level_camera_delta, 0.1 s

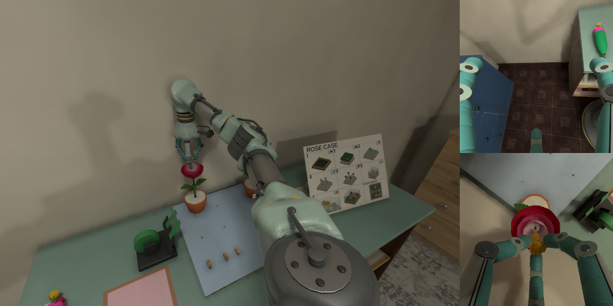R -148 406 646, -1 100 -2, -80 -2 -59, 20, tips 0 -17 147, 17 10 146, -16 9 147. L -483 266 -316, -52 64 57, 60 -19 77, 142, tips 0 82 147, 71 -41 147, -71 -41 147. Base. Head -61 31. Camera 668, 0 51 86, 100 0 0

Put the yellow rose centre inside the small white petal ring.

R500501500500500501485t500502499i498499499m503498499 L499500500
